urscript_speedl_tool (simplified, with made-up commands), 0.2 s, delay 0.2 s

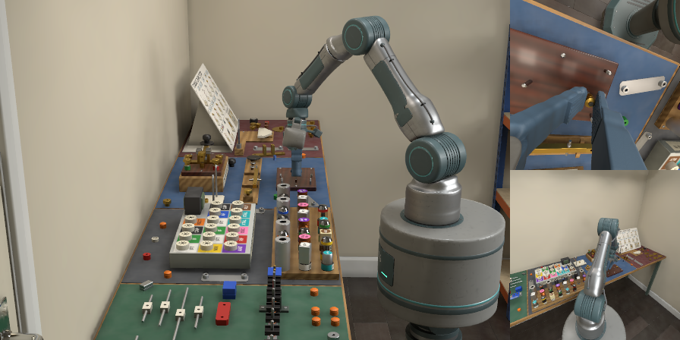R 129 811 2376, -1 97 -22, -4 -22 -97, 15. Base. Camera 1626, 0 32 95, 100 1 0

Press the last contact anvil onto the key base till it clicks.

speedl(in_tool([0.000, -0.005, 0.006, 0.00, 0.00, 0.00]), a=5)
rq_move(255)
set_base([0.000, 0.000, 0.00])
